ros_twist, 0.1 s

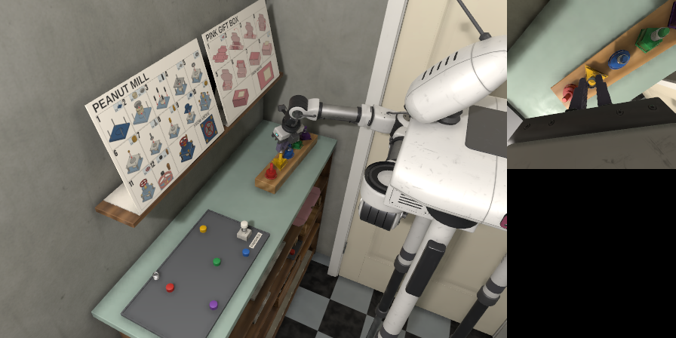R 659 -307 131, 28 -14 -95, -46 -89 0, 17. Base. Camera 233 817 1015, 34 -69 -64, -90 -44 1

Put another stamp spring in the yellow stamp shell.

twist: {linear: {x: -0.001, y: -0.003, z: -0.031}, angular: {x: 0.00, y: 0.00, z: 0.00}}
gripper: {position: 0.000}
cmd_vel: {linear: {x: 0.000, y: 0.000}, angular: {z: 0.00}}
